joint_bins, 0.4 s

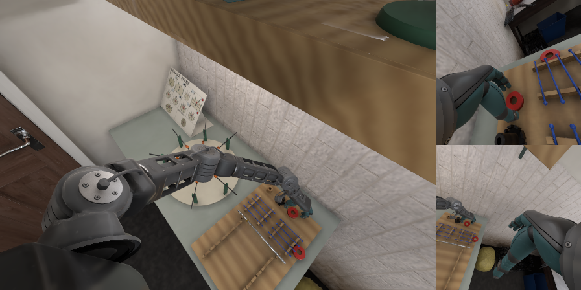R joints 111 36 -80 135 -98 99 -83, 361 -49 1301, 0 0 -100, 100 0 0, 96, tips 15 -12 123, 21 106 124, 4 106 125, -13 107 122. L joints 47 29 -68 54 -93 38 135, 623 180 820, 0 0 -100, -62 79 0, 60, tips 15 -9 125, 24 -84 125, 6 -84 126, -10 -40 66. Torso joints 481. Base. Camera 190 70 1640, 25 58 -78, 92 -40 0

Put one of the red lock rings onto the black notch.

128 128 128 128 128 128 128 255 128 128 128 128 128 128 128 128 128 128 128 128 125 122 130 116 132 126 117 159 128 128 128 128 128 128 128 128 128 128 128 128 128 128 128 128
